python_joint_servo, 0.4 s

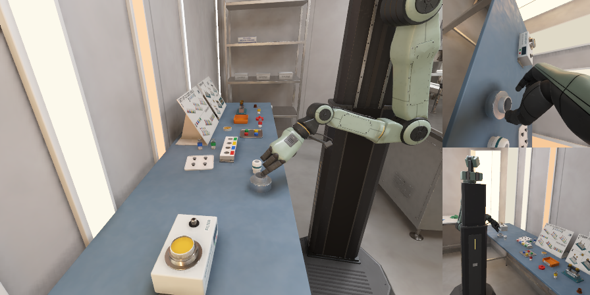R joints 75 -21 130 10 -61 -62, 193 -376 95, -26 -51 -82, 89 -45 0, 38, tips 19 17 149, 19 95 150, 8 53 90, -14 48 80. Torso joints 758. Base. Camera 966 -377 532, -89 -21 -41, -21 98 -4
arm.servo_j([1.317, -0.367, 2.269, 0.170, -1.061, -1.080])
arm.gripper.move(0.038)
arm.move_thumb(0.019, 0.017, 0.149)
arm.move_index(0.019, 0.095, 0.150)
arm.move_middle(0.008, 0.053, 0.090)
arm.move_ring(-0.014, 0.048, 0.080)
torso.move(0.758)
base.move(0.000, 0.000, 0.000)

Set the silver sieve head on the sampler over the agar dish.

arm.servo_j([1.391, -0.332, 2.159, 0.252, -1.001, -1.175])
arm.gripper.move(0.037)
arm.move_thumb(0.019, 0.019, 0.149)
arm.move_index(0.019, 0.093, 0.150)
arm.move_ring(-0.014, 0.049, 0.080)
